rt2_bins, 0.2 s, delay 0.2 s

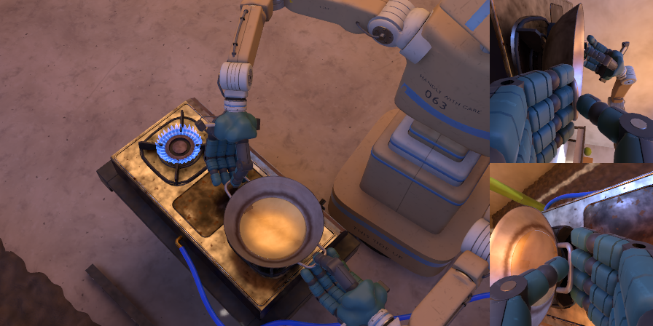R 607 -379 697, 60 39 -69, -14 -80 -58, 1, tips 0 -16 180, 43 10 183, 14 10 183, -14 10 183, -43 10 183. L 670 -54 694, -24 -95 -18, -3 -18 98, 2, tips 0 20 179, 43 -7 183, 14 -7 183, -14 -7 183, -43 -7 183. Camera 1132 77 1982, -39 -31 -87, -60 80 -1

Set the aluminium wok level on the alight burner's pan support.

0 128 128 130 128 128 128 255 128 128 128 128 128 128 128 128 128 128 128 128 128 128 128 128 128 130 128 128 128 255 128 128 128 128 128 128 128 128 128 128 128 128 128 128 128
